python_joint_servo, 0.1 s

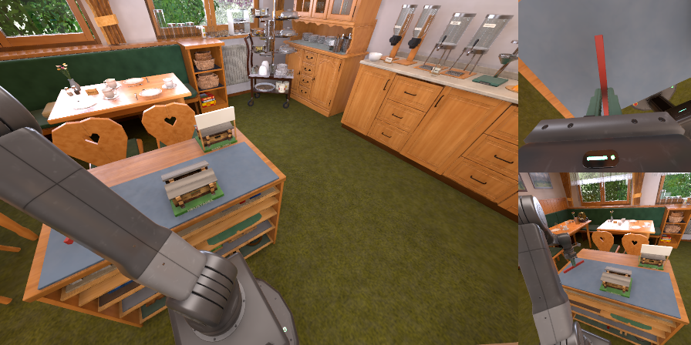R joints -40 40 76 -1 67 65, 510 286 876, -2 -5 -100, -41 -91 5, 11. Torso joints 357. Base. Camera -99 -42 1402, 61 -38 -70, -53 -85 0
arm.servo_j([-0.696, 0.690, 1.331, -0.021, 1.167, 1.127])
arm.gripper.move(0.011)
torso.move(0.357)
base.move(0.000, 0.000, 0.000)

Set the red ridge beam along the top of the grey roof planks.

arm.servo_j([-0.623, 0.637, 1.382, -0.023, 1.193, 1.217])
arm.gripper.move(0.007)
